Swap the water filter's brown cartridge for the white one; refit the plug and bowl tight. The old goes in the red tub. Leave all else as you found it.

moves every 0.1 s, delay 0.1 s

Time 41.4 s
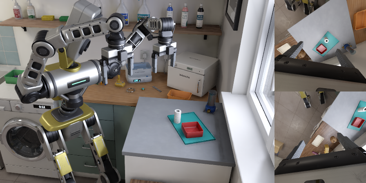C528 R480619497500600500579500561110e412586505 L532637562500600500579500561110e513602629

B500500482
L500500501 B500500489
hold
hold
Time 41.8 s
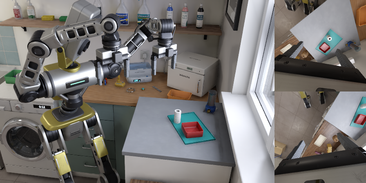C528 R476619494500600500582500558110e408586506 L532637556500600500582500558110e516602624

hold
hold
L506504503500499500460
L513508507
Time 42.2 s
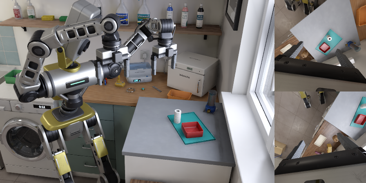C528 R476619494500600500582500558110e408586506 L532637557500600500582500558110e516602624

L524514513500498500500
L532518517500497500500
L538522520500496500500e507517509
L540524521500496500500e504513508
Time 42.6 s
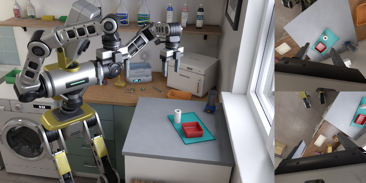C528 R476619494500600500582500558110e408586506 L543643562500600500580500561070e519608627

L541524521500495499500
L542524521500494499500
L542524522500494500500
L541524522500494500500
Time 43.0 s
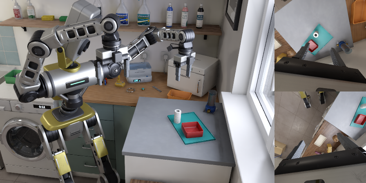C528 R476619494500600500582500558110e408586506 L563655572499600500574501567070e523616630

L541524522501494499500
L542524521501494499500
L542523521500494500500
L542523521500494499500
